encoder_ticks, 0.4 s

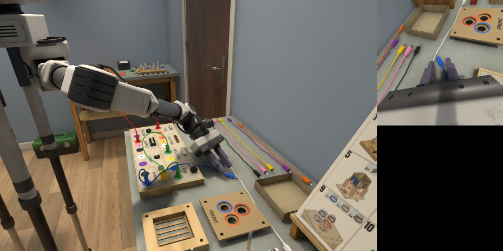R joints 70 96 -118 113 -146 83 119, 737 -289 835, 39 -68 -62, -86 -50 1, 28. Torso joints 644. Base. Camera 455 -869 1285, 25 87 -43, 96 -28 -3
2840,3137,706,3330,382,2988,3405,28,644,0,0,2048

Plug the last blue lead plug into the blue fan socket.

2830,3129,710,3311,394,3003,3411,28,644,0,0,2048
